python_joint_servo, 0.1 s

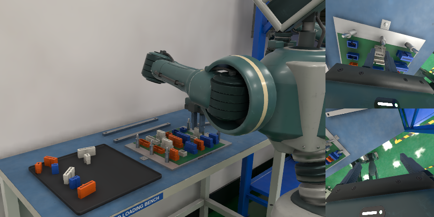R joints 120 74 -92 111 -72 112 -132, 362 -357 272, 0 0 -100, -12 -99 0, 110. L joints 95 3 -108 75 -80 75 -10, 478 -40 48, 0 0 -100, -98 -17 0, 27. Torso joints 335. Base. Camera -439 720 483, 81 -52 -29, -54 -84 1
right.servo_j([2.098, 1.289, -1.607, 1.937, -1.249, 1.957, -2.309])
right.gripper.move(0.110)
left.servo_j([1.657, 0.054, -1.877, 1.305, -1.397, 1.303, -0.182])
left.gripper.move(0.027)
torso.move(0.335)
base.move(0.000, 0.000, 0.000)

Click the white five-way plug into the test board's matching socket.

right.servo_j([2.096, 1.286, -1.609, 1.930, -1.250, 1.956, -2.312])
left.servo_j([1.634, 0.048, -1.890, 1.291, -1.411, 1.284, -0.186])
left.gripper.move(0.000)
